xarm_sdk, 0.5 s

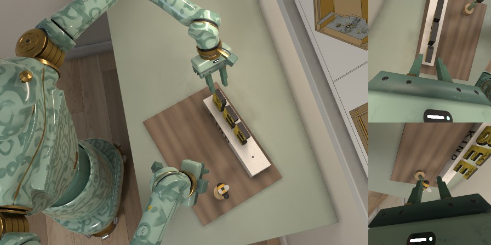R 589 -65 142, 37 27 -89, 17 92 35, 36. L 623 220 162, 25 -38 -89, -83 -56 1, 34. Base. Camera 568 -231 1090, -4 33 -94, 100 6 -2
right.set_servo_cartesian([588.7, -64.6, 141.6, 158.4, 17.5, 163.1])
right.set_gripper_position(277)
left.set_servo_cartesian([623.1, 220.3, 161.7, 179.6, -26.8, -55.9])
left.set_gripper_position(263)
base.move(0.0, 0.0, 0.0)

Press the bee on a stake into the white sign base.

right.set_servo_cartesian([597.0, -91.1, 130.3, 168.9, 30.0, 180.3])
left.set_servo_cartesian([623.1, 220.3, 161.6, 179.6, -26.8, -55.9])
base.move(0.0, 0.1, 0.0)
